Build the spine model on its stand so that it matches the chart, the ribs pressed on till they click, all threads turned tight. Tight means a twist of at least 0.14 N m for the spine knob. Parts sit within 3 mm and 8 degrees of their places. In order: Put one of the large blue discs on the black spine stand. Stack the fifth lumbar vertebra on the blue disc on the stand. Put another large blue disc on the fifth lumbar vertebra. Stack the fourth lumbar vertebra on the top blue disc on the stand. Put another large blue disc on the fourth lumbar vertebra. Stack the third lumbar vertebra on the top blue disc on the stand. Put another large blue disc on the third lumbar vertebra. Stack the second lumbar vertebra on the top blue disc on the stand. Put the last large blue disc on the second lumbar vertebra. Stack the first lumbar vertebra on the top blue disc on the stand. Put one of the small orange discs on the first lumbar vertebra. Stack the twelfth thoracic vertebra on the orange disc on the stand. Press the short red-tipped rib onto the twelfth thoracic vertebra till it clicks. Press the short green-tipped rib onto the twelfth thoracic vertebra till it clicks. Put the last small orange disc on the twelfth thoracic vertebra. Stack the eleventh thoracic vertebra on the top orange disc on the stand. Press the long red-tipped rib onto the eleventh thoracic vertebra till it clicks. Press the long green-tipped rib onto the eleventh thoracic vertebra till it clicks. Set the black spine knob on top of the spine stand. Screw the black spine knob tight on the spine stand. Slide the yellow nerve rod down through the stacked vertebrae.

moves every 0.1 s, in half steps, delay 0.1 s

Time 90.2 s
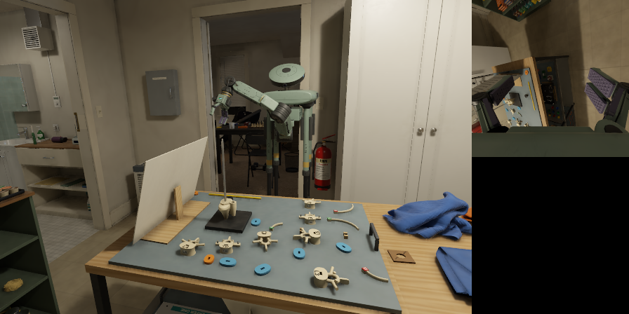C513 R473543659461585464541551576120e566536644

hold
hold
hold
hold
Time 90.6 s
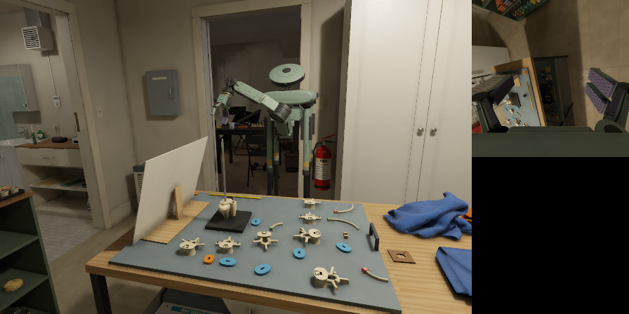C513 R473543661461585464541550576120e567536648

hold
hold
hold
hold
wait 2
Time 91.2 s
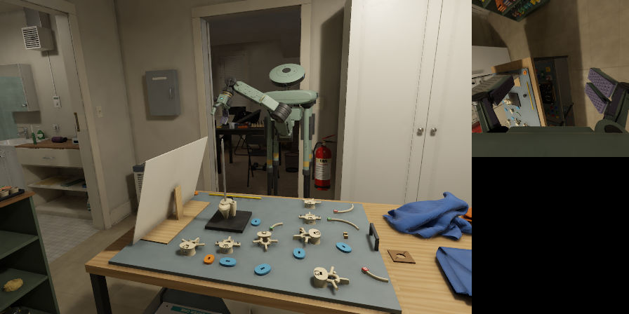C513 R473543661461585464541550576120e567536648

B505500500
B517500500
B533500500
B546500500
B553499500
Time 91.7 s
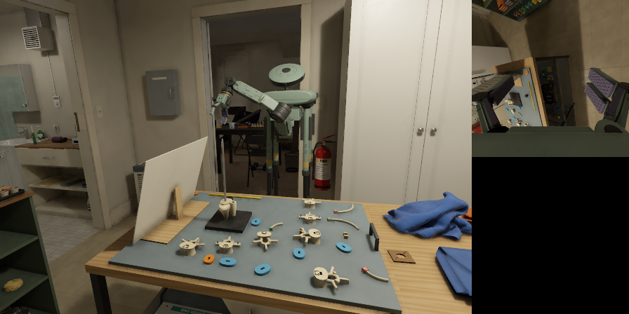C513 R470543653461585464541551576120e563536638

B553499500
B542500500
B527500500
hold
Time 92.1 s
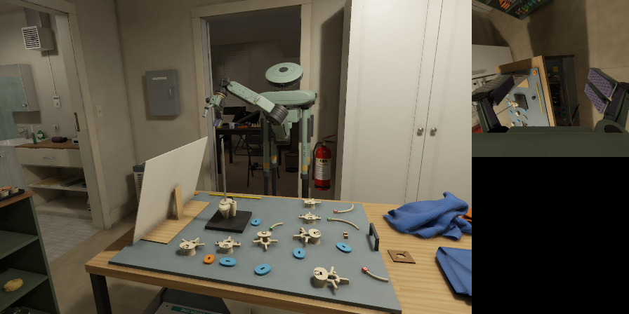C513 R463544634461585465541550576120e557536621

hold
hold
hold
hold
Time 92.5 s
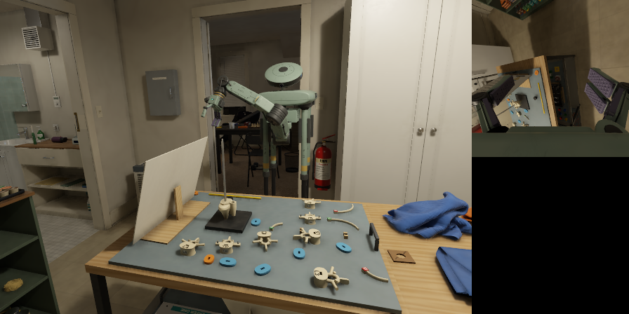C513 R463543634461585464541551576120e557536621

hold
hold
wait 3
B499500500
B490500500
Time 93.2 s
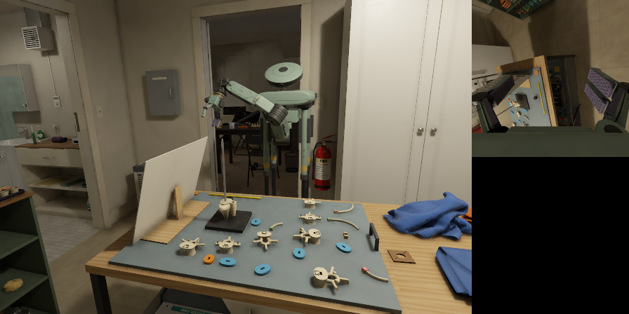C513 R463543634461585464541550576120e557536621

B475500500
B459500500
B449499500
B447499500
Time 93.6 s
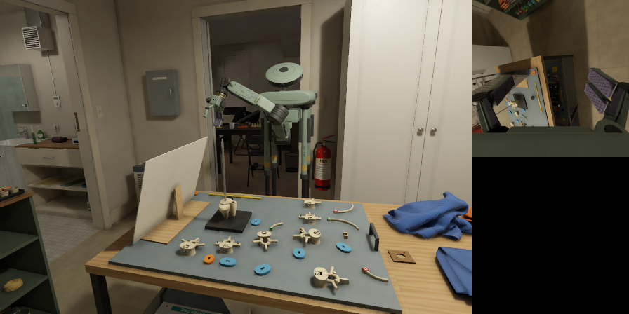C513 R467543644461585465541550576120e562536634

B451499500
B463500500
B480500500
hold
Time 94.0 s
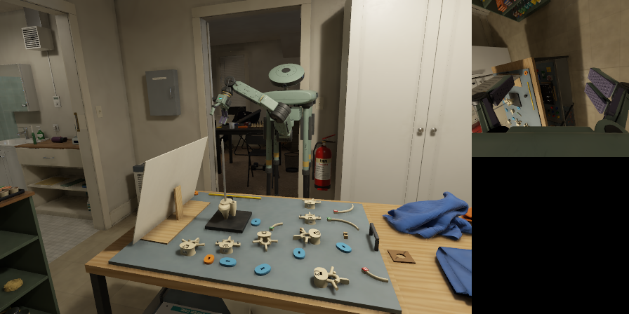C513 R473543663461585464541551576120e567536650

hold
hold
hold
hold
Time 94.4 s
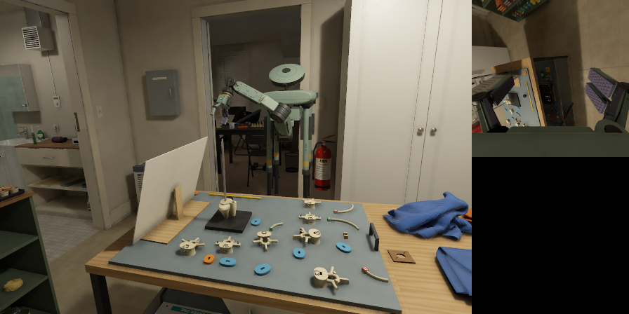C513 R473543662461585464541550576120e567536649

hold
hold
hold
hold
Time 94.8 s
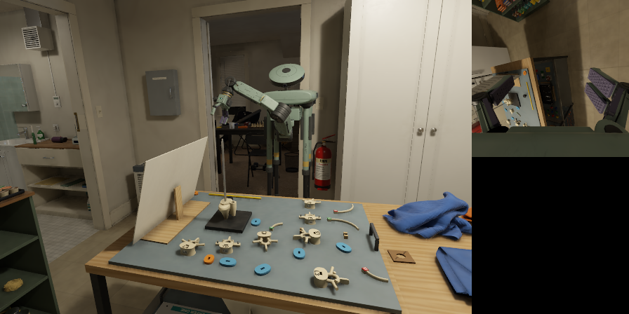C513 R473543662461585464541550576120e567536649

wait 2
B505500500
B516500500
B533499500
B547499500
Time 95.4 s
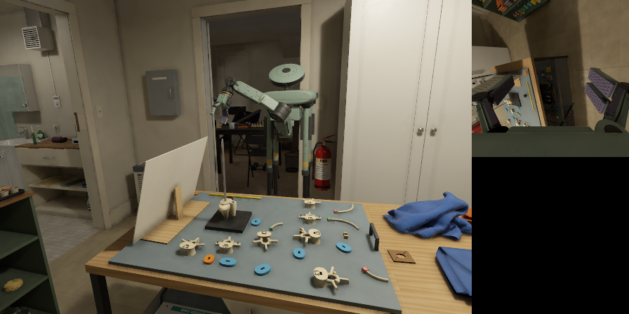C513 R472543659461585464541551576120e565536643

B553498500
B552498500
B544499500
B529500500
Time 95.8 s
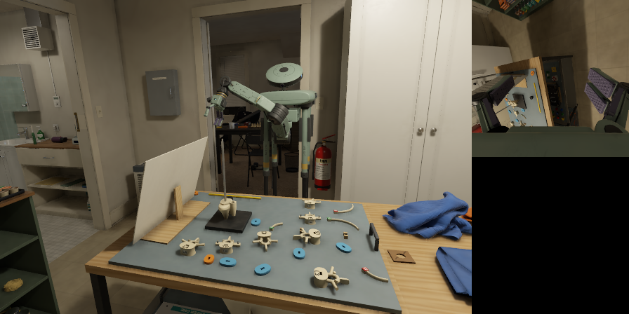C513 R463543638461585464541550576120e557536624

B512500500
hold
hold
hold
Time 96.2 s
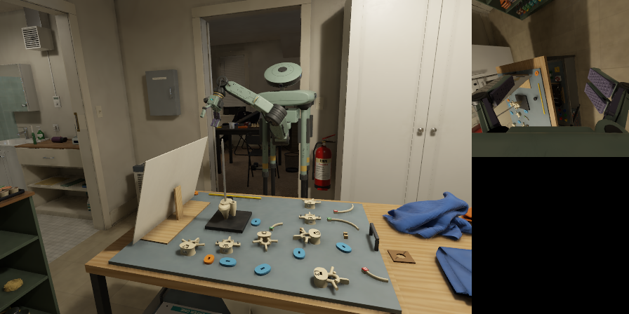C513 R462543634461585464541550576120e556536621

hold
hold
hold
hold
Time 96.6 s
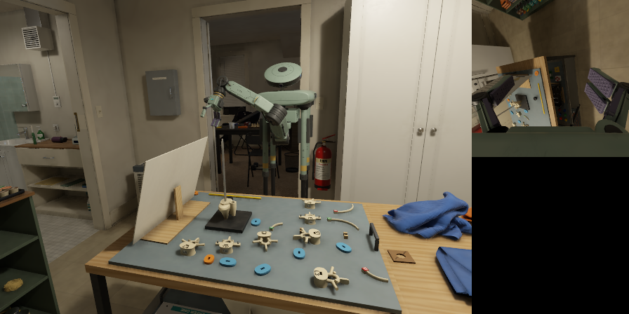C513 R462543634461585464541550576120e556536621

hold
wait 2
B495500500
B483500500
B467500500
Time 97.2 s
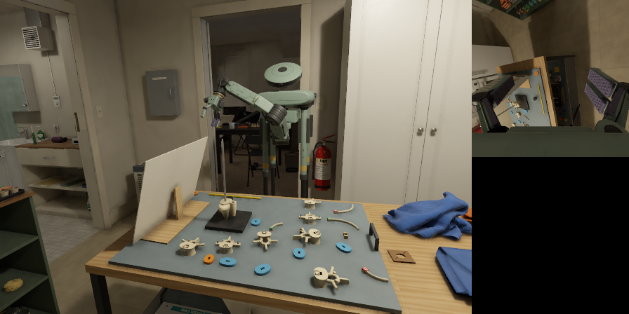C513 R462544635461585465541550576120e556536622

B454500500
B447500500
B448500500
B458500500
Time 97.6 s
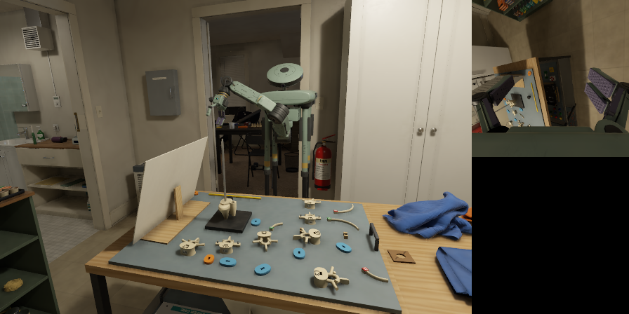C513 R470543656461585464541551576120e564536642

B472500500
hold
hold
hold
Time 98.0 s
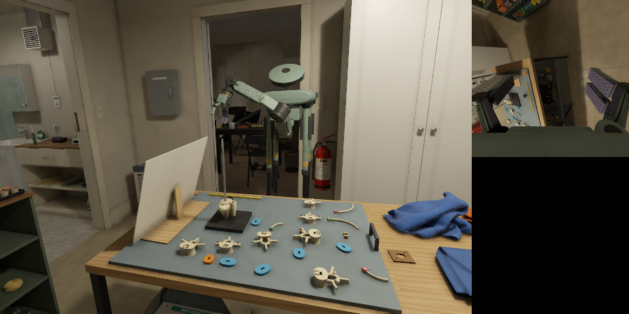C513 R472543662461585464541551576120e566536649

hold
hold
hold
hold
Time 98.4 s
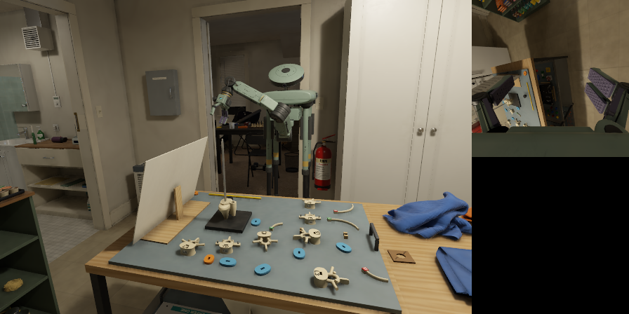C513 R472543662461585464541550576120e566536649

hold
hold
hold
hold
B505500500
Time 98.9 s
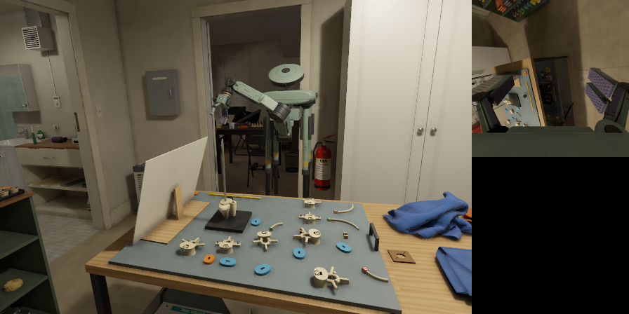C513 R472543662461585464541550576120e566536649

B517500500
B533500500
B547499500
B554499501
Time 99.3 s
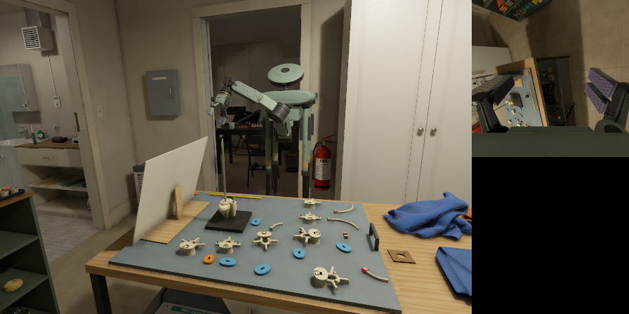C513 R468543651461585464541551576120e562536638

B553499501
B544500500
B528500500
hold
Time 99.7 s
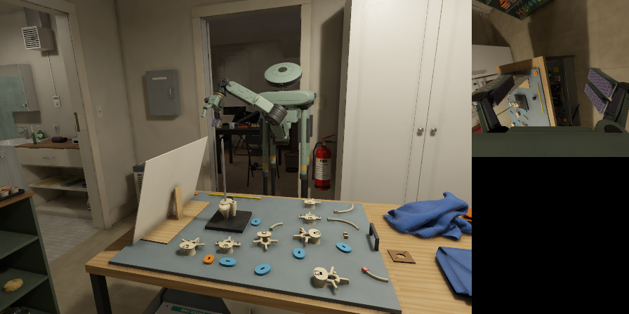C513 R461544633461585465541550576120e556536621

hold
hold
hold
hold
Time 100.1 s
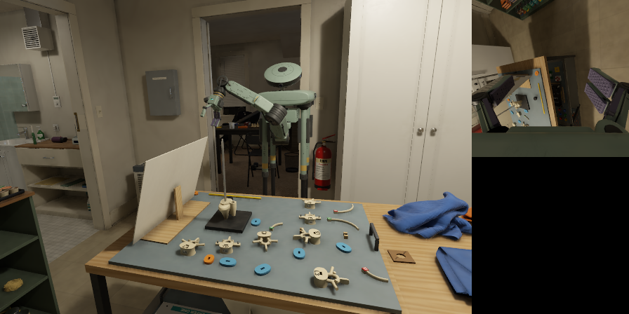C513 R462543634461585464541551576120e556536621

hold
hold
hold
hold
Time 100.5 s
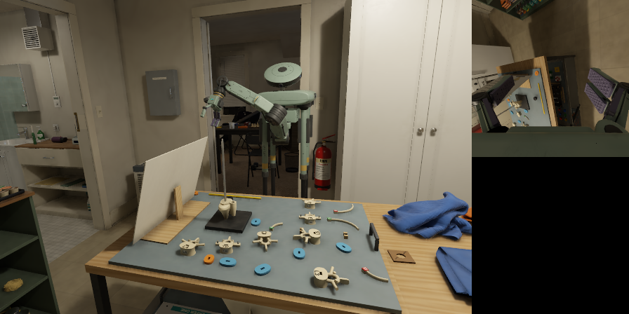C513 R462543634461585464541550576120e556536621

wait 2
B495500500
B483500500
B467500500
B453499500
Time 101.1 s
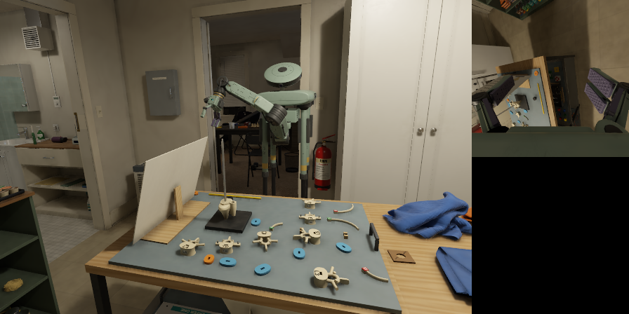C513 R463544637462585465541550576120e558536627

B447499499
B448499499
B456500500
B472500500
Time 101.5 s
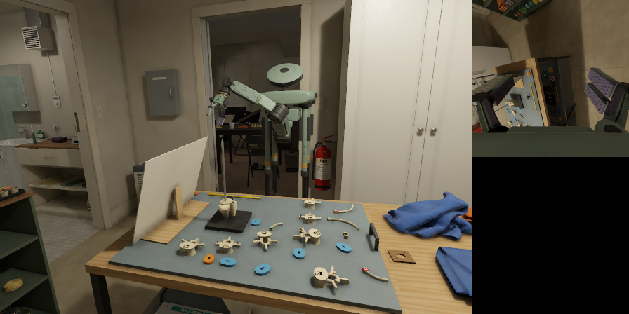C513 R469543656461585464541550576120e563536643

hold
hold
hold
hold
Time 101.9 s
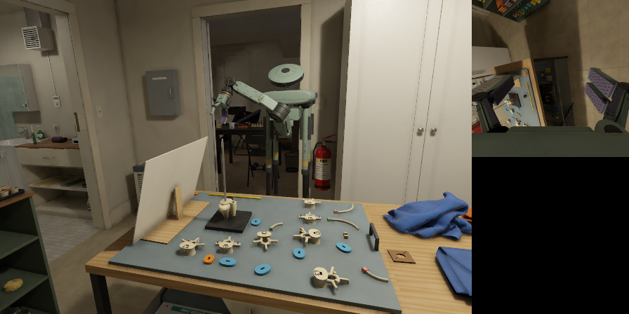C513 R471543662461585464541550576120e566536649

hold
hold
hold
hold
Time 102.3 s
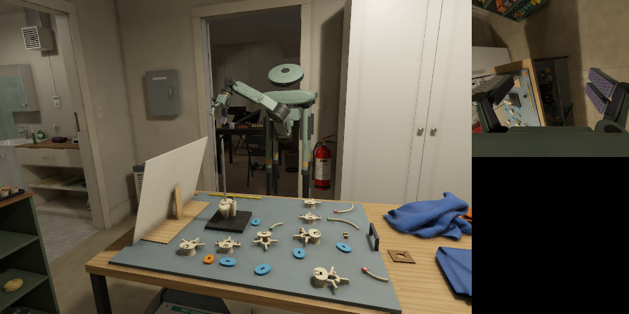C513 R471543662461585464541550576120e566536649

hold
hold
hold
B505500500
B517500500
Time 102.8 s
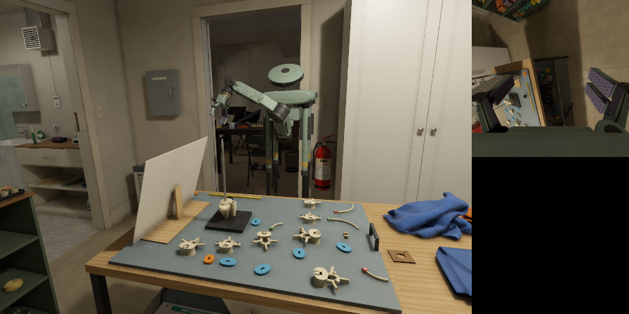C513 R472543662461585464541550576120e566536649

B533500500
B547501500
B554501500
B552501500
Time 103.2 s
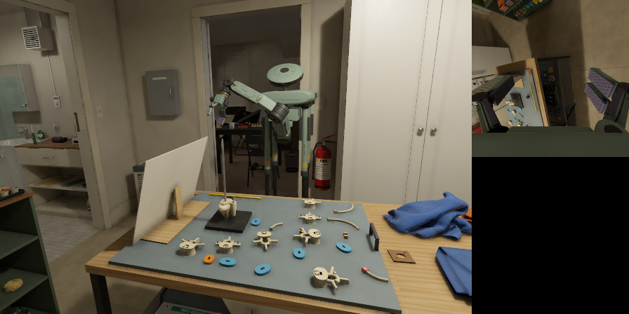C513 R467543649461585464541551576120e560536633

B542500500
B528500500
hold
hold
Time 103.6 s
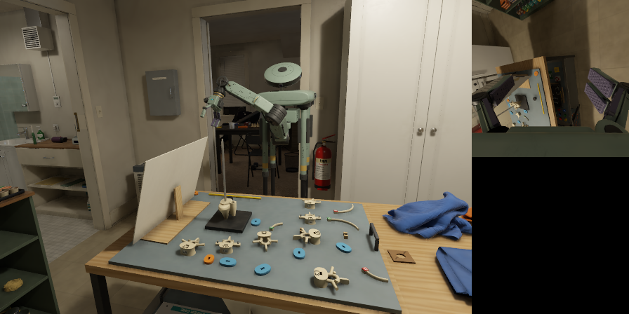C513 R461544633461585465541550576120e555536621

hold
hold
hold
hold
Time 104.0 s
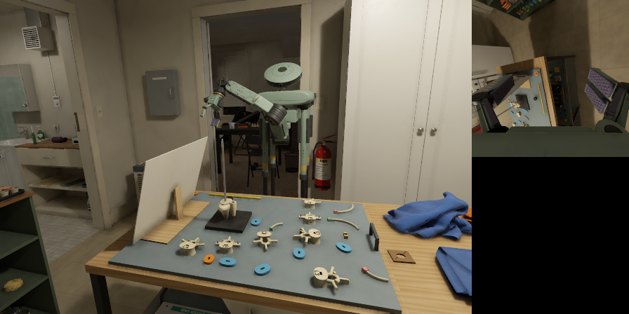C513 R461543634461585464541550576120e555536621

hold
hold
hold
hold
